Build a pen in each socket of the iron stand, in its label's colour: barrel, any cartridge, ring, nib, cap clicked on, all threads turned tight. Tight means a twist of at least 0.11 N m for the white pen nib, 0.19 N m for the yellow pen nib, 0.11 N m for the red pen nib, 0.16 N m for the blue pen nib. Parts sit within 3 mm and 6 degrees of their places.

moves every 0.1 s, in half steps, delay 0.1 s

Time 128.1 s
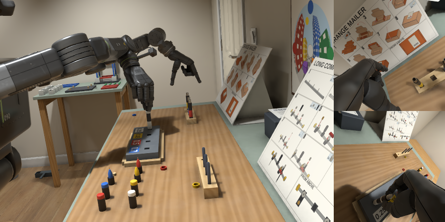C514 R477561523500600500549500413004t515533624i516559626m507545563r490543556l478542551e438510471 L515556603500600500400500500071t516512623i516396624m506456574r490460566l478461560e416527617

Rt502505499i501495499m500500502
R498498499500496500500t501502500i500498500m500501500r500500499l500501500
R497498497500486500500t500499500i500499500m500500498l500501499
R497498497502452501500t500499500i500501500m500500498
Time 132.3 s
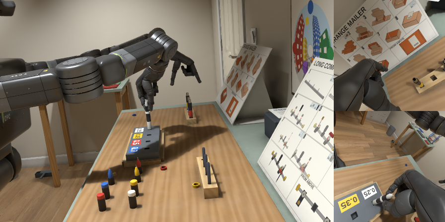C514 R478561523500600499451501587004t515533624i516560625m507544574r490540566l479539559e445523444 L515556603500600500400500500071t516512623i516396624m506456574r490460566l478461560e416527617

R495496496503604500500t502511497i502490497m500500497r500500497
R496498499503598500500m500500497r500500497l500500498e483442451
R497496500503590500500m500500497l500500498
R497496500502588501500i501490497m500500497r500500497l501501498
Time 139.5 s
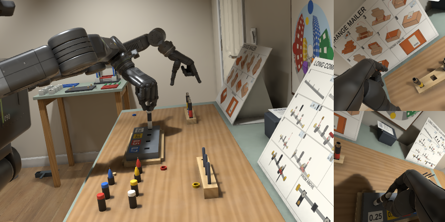C514 R478561523500600501582501442002t514535624i516559624m507545563r490542556l478542551e441508459 L515556603500600500400500500071t516512623i516396624m506456574r490460566l478461560e416527617

R494498498499554502500
R495498496499520502500
Rt504507498i501495499r500501500
Rt504504499i500498500l500500501
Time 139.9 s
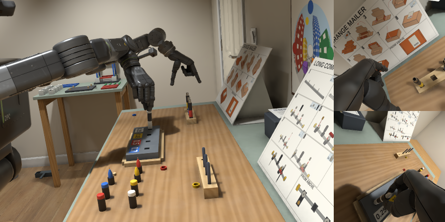C514 R478561523500600500549500413002t514535624i516559624m507545563r490542556l478542551e438512471 L515556603500600500400500500071t516512623i516396624m506456574r490460566l478461560e416527617

Rm500499502r500500502
Rl501499502
Rt502504499m500499503r500499502
R498498499500496500500t501502499i500498499m500500501r500500501l500500501
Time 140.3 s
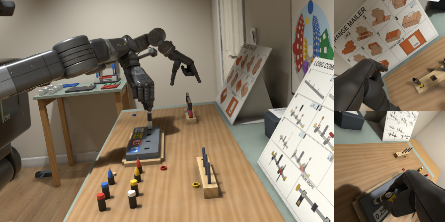C514 R477561523500600500549500413002t516535624i515561625m507544565r490542558l478541552e438512471 L515556603500600500400500500071t516512623i516396624m506456574r490460566l478461560e416527617

R498498499500492500500t500501500i500499500m500501499r500500499l499501499
R500498497501470498500t500499500i500501500m500500498
R498498496501428498500t500498500i500502500m500500499e513476439
R498498496502396501500t501498500i500502500m500500499
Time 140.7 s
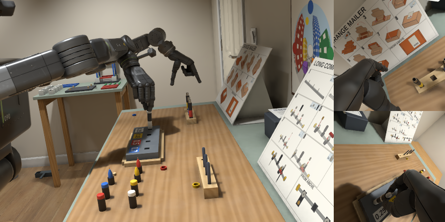C514 R478561523500600500556500417004t515534624i515561625m507545564r490542558l478542552e439511469 L515556603500600500400500500071t516512623i516396624m506456574r490460566l478461560e416527617

R497498497499382502500t501497500i500503500
R497498497500382500500i500502500e511496396
R496498499500382500500t500497500m500501503r500500502l500500501
R497498497502382501500m500500504l501497503
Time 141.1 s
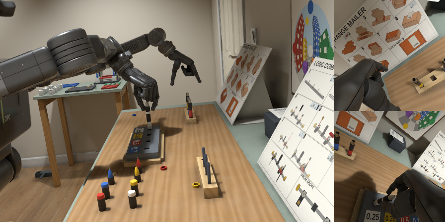C514 R478562523500600499598500480009t516531624i515565625m507545564r490542557l477542552e442508449 L515556603500600500400500500071t516512623i516396624m506456574r490460566l478461560e416527617

R497498497502384501500t499498500m500497505r500499506l501499503e501532409
R500498497502390501500i499501500m499499506r500499504l502497504e498530426
R498496499503396500500m499501504r500500503e499528453
R500500500502404501500m499501504r500500502l501499503
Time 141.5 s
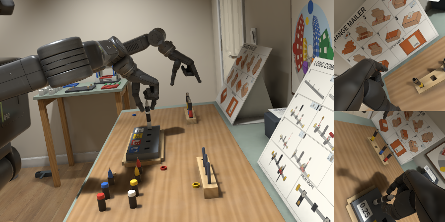C514 R477561523500600499582501558010t515529624i515565625m507543569r490541562l479540555e443512431 L515556603500600500400500500071t516512623i516396624m506456574r490460566l478461560e416527617

R500496500502408501500m500500502r500500502
R500498497502408501500i500499500m500500502
R498498496502408501500m500500502r500499502l500500501e509540527
R498500499501404498500
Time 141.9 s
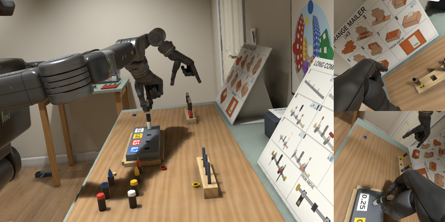C514 R477561523500600499529501596011t515528624i515566625m506543573r490541565l479539558e444521428 L515556603500600500400500500071t516512623i516396624m506456574r490460566l478461560e416527617

R498498499501400498500
R496500499500394500500l500501501
R496498499500392500500e499488620
R496498499501416498500
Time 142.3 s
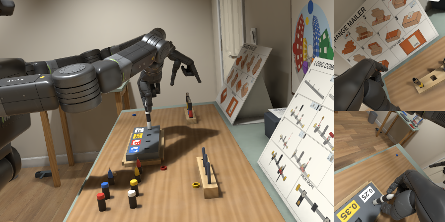C514 R478561523500600499461501592011t515528624i515566625m506543574r490540566l479539559e445527441 L515556603500600500400500500071t516512623i516396624m506456574r490460566l478461560e416527617

R497494497501458498500
Re497490520
R499496494
hold
